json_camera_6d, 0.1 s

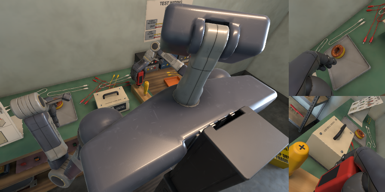R -42 -116 966, -14 70 70, -84 29 -46, 42, tips 15 10 125, 21 67 125, 4 67 126, -12 63 122, -28 65 109. L -413 87 655, -8 67 74, 49 67 -56, 96, tips 15 12 123, 21 -106 124, 4 -106 125, -12 -107 122, -28 -105 102. Base. Camera 789, 8 -68 -73
{"right": {"position": [-0.042, -0.116, 0.966], "rotation": [0.529, 0.648, -0.548, -0.837, 0.290, -0.464], "gripper": 0.042, "thumb": [0.015, 0.010, 0.125], "index": [0.021, 0.067, 0.125], "middle": [0.004, 0.067, 0.126], "ring": [-0.012, 0.063, 0.122], "little": [-0.028, 0.065, 0.109]}, "left": {"position": [-0.413, 0.087, 0.655], "rotation": [0.870, -0.315, 0.379, 0.486, 0.670, -0.561], "gripper": 0.096, "thumb": [0.015, 0.012, 0.123], "index": [0.021, -0.106, 0.124], "middle": [0.004, -0.106, 0.125], "ring": [-0.012, -0.107, 0.122], "little": [-0.028, -0.105, 0.102]}, "base": [0.000, 0.000, 0.000]}

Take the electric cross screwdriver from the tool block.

{"right": {"position": [-0.041, -0.116, 0.967], "rotation": [0.528, 0.648, -0.549, -0.838, 0.293, -0.461], "gripper": 0.022, "thumb": [0.017, 0.041, 0.120], "index": [0.020, 0.047, 0.118], "middle": [0.004, 0.056, 0.120], "ring": [-0.012, 0.063, 0.122], "little": [-0.028, 0.065, 0.109]}, "left": {"position": [-0.412, 0.087, 0.655], "rotation": [0.870, -0.315, 0.378, 0.486, 0.670, -0.561], "gripper": 0.096, "thumb": [0.015, 0.012, 0.123], "index": [0.021, -0.106, 0.124], "middle": [0.004, -0.106, 0.125], "ring": [-0.013, -0.107, 0.122], "little": [-0.028, -0.105, 0.102]}, "base": [0.000, 0.000, 0.000]}
